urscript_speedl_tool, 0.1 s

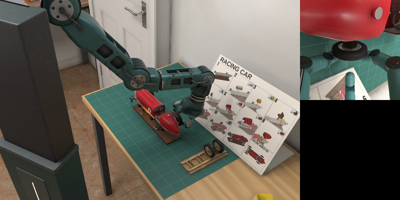R 127 929 1057, -25 85 46, 2 -47 88, 42, tips 0 -30 152, 25 14 152, -26 15 152. Base. Camera 997, -1 62 78, 100 2 0

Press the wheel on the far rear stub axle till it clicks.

speedl(in_tool([-0.059, 0.036, -0.002, -0.02, -0.02, 0.02]), a=5)
rq_move(179)
set_thumb([0.000, 0.000, 0.000])
set_index([0.000, 0.000, 0.000])
set_middle([0.000, 0.000, 0.000])
set_base([0.000, 0.000, 0.00])
